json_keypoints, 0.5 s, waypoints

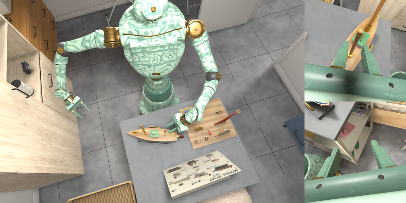R 354 -534 192, 55 56 -62, 71 -70 0, 62. L 529 48 238, 20 -75 -64, -97 -25 0, 27. Base. Camera 803 7 1414, -37 -4 -93, 7 100 -7
{"right": {"points": [287.3, -601.2, 266.4, 324.6, -505.1, 192.4, 383.1, -562.9, 192.5]}, "left": {"points": [505.3, 137.8, 314.5, 506.1, 42.3, 238.2, 551.4, 54.2, 238.2]}, "base": [0.0, 0.0, 0.000]}

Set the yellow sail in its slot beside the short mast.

{"right": {"points": [287.2, -600.8, 266.5, 324.6, -504.9, 192.4, 383.0, -562.8, 192.6]}, "left": {"points": [468.6, 249.2, 280.1, 485.9, 154.8, 204.3, 528.6, 174.2, 204.4]}, "base": [0.0, -0.2, 0.000]}
